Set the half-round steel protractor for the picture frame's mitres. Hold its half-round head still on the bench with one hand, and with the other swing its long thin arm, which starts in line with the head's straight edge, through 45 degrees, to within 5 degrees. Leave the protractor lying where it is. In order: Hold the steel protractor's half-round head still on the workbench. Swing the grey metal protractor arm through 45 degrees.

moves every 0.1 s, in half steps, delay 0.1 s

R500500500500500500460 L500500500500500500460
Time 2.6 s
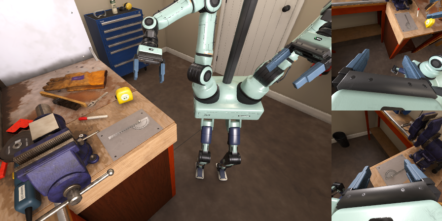C543 R476585388496559419407467481094e544537468 L579569357429568480475503597094e662543430

R496502497502494502460 L487504502500500500460
R491506492505486507460 L469508504500500498475
R482512486509474514460 L439518508501502496500
R473518480515462519460 L412524513501504494500
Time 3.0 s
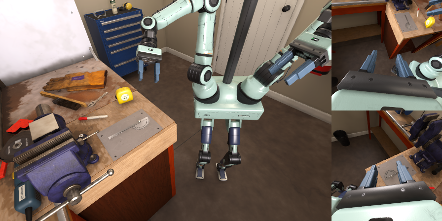C543 R475586388498560420409466476039e543537468 L577570358430568480475503597054e661543429

R464522477519452526475 L387532516503504495500
R458526473522442531500 L366536518504504493500
R453528470524436533500 L353542520504504493500
R449530470526432536500 L347544523502504492500
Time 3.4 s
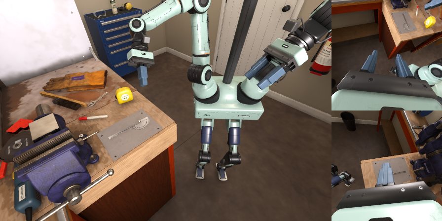C543 R470589384509569428425457450000e531535463 L559575360432571483477502597051e654540423

R447532467526432536500 L345546522502504492500
R447534469526432536500 L344548524502504492500
R445536469526432536500 L347550523502504492500
R443540468526432536500 L349554523502506492500
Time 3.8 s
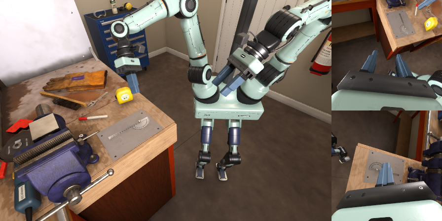C543 R461594379519581444459455421000e516536451 L533583363435575485480502598051e638538412

R441544468525432538500 L351558522503504495500
R439550468525432538500 L351562522503504495500
R435554467525432538500 L353566522503504495500e354528483
R431560466526432536500 L353570522501504494500e347534502
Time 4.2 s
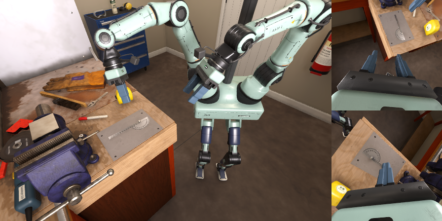C543 R452602374519591464502463407000e505540436 L509592367438578488482501598051e617540403

R430564464528432536500 L355572520501504494500e342542514
R428568463528432536500 L355570520501504494500e344556516
R432564464524436535500 L364566518501504494500e357568511
R437558467520442531500 L378560517
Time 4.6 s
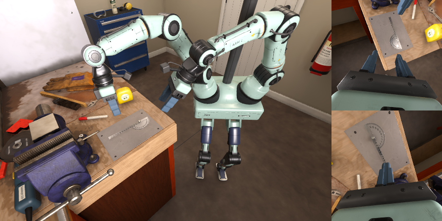C543 R440612368510598485543482412000e496547422 L485604370441580491485500599051e592546403

R446546473517454526500 L399550515501502496500
R459534480515464519500 L422538511
R472522486509476514500 L450524506
R485512491
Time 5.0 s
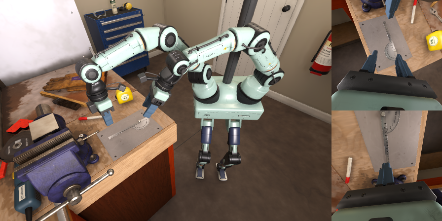C543 R433619364500600495565496424000e492554412 L470611372443582492486500599051e573558404

L490504500
L498500500
hold
hold
R500510500 L494514499500500500460
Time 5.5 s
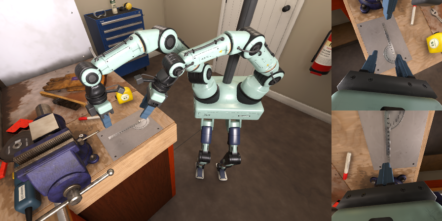C543 R431620362496600496569500428000e492555411 L467613372443582492486500599051e570561404

R500522500 L488528498500500500460
R500540500 L478550498500502498460
R498550500 L472562497500502498485
R498554500 L468572496
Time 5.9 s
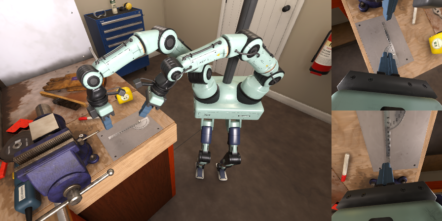C543 R431624362496600496569500428000e491555411 L465618372443582492486500599000e568563404

R498554500 L470572496
R500546500 L474568495
R500538500 L482560497
R500532500 L490556498500500498500
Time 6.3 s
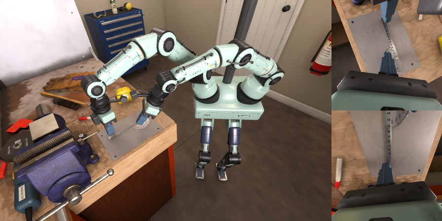C543 R430632362496600496569500428000e490557409 L460628371444582493487500599000e563570402

R500530500 L496552499501500496500
R500528500 L500548502502500492500
R500526500 L502546500502502490500
L504548501
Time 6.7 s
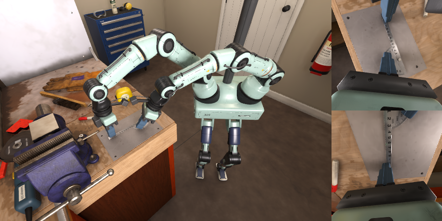C543 R430636362496600496569500428000e490558409 L459634371444583493487500599000e561574402

hold
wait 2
R489524502502506498500 L507548504
R479524504502514498500 L513548507
R470524517502524498500 L513548507502500490500
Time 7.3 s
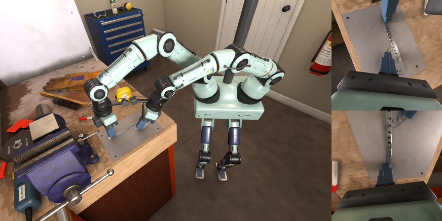C543 R430636362496600496569500428000e490558409 L459634371444583493487500599000e560575402

R464524530502534500500
R459524543502538502500
R460524549501542504500 L513548507
R463524554501542506500
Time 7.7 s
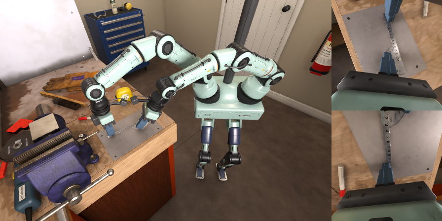C543 R429636365498600497557498418000e488559408 L459634371443582492487500599000e561573402

R467524555503540507500
R472522549503536507500 L513548507
R475524542503528505500
R480522531503518505500
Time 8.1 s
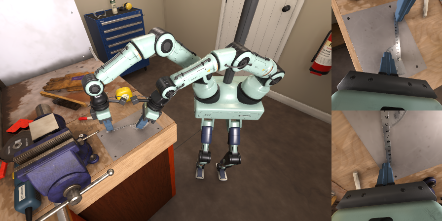C543 R426636372497600497538498407000e489558411 L459634371443581492487500599000e561573402

R482522521503510505500
hold
hold
hold
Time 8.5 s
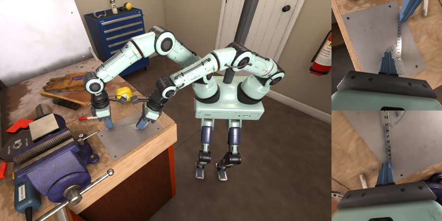C543 R425636375497600497530498405000e489557412 L459634371443582492487500599000e561573402

hold
R485524513504506503500
R484524521504512503500
R485524534504522503500
R485524544503528505500
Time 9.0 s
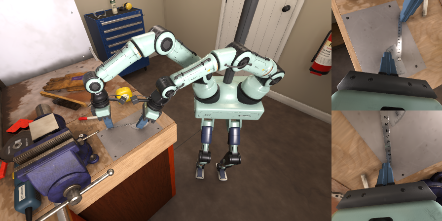C543 R425636376497600497527498404000e489557412 L459634372443582492487500599000e561573402

R486524550503534505500
R490524551505536503500
R491524553505536503500
R494524552506534501500 L512548502
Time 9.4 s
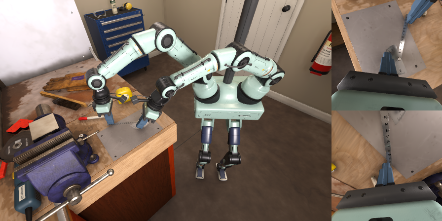C543 R424636382496600497509498400000e490555415 L459634372443582493487500599000e561573402

R497524548504530501500
R496524540504524501500
R496522532506516501500
R496522520
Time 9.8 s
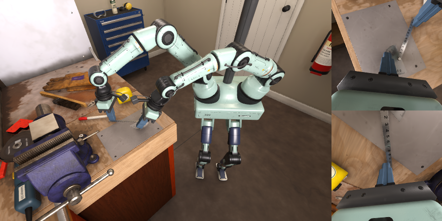C543 R425636387496600498494497400000e491552417 L459634372443582493487500599000e561573402

R500514508505498503500 L506548499
R506506499505492503500 L503548496
R507506495
R507508495504494499500
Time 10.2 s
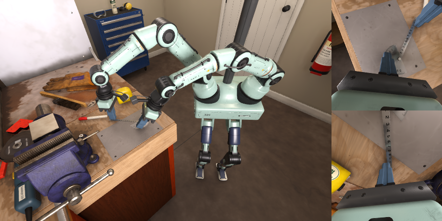C543 R425636388494600499494499400000e492551418 L459634372444583493487500599000e561574402

hold
hold
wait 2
R502496498500500498500 L500534498501500494500
R500480500500500500500 L500522498501500496500
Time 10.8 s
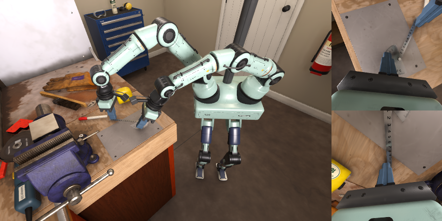C543 R426636388494600500495500400000e492551418 L459634372445583493488500599000e560574402

R500456502 L500504498500500498500
R498432502 L500484500
R500410500 L502462500498500500500
R502396500500500500540 L504440501
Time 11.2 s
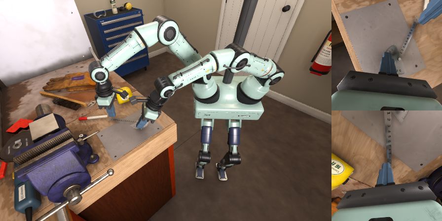C543 R426630389494600500495500400000e494549420 L459634371445584494488499599000e560574402

R504398501500500500540 L514422503
R504414503500500500540 L524414503
R502446500500500498519 L532408502
L536410503502500500540
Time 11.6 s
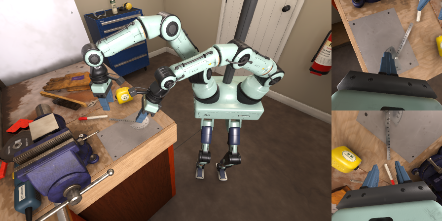C543 R426614389494600500495500400046e496547423 L461623372445583493488500599000e563570403

R500492500 L534420505502500500540
L530434504500500500540
L518458503500500500517
hold
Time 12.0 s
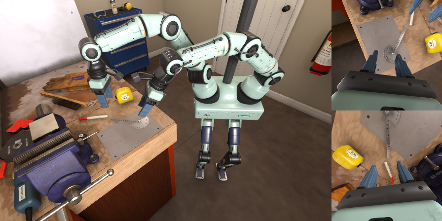C543 R426611389494600500495500400056e496547423 L466609372445583493488500599049e568562404

L502494500
hold
hold
hold
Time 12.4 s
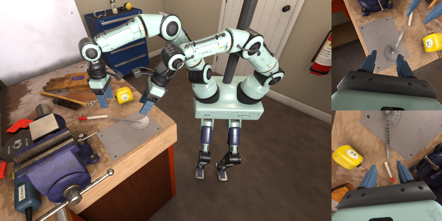C543 R426611389494600500495500400056e496547423 L467607372445583493488500599056e569561405

hold
hold
hold
hold
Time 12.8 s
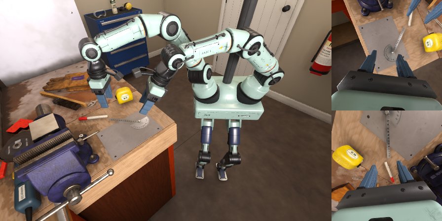C543 R426611389494600500495500400056e496547423 L467607372445583493488500599056e569561405

hold
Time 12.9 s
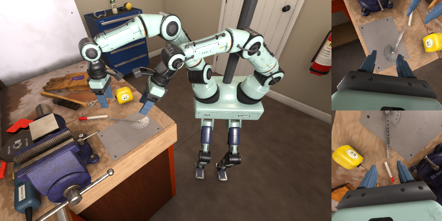C543 R426611389494600500495500400056e496547423 L467607372445583493488500599056e569561405

hold
hold
hold
hold
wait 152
done
